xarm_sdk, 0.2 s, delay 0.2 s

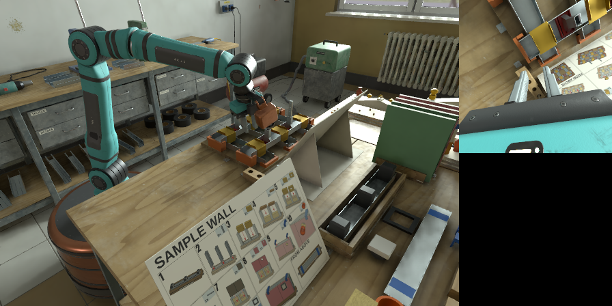R 729 127 186, 6 19 -98, 59 79 19, 29. Base. Camera 1058 -745 664, -36 76 -53, 91 41 -4
arm.set_servo_cartesian([729.3, 127.2, 185.8, 168.8, -3.7, 144.1])
arm.set_gripper_position(224)
base.move(0.0, 0.0, 0.0)

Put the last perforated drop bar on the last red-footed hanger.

arm.set_servo_cartesian([758.6, 95.3, 179.3, 168.8, -8.8, 123.4])
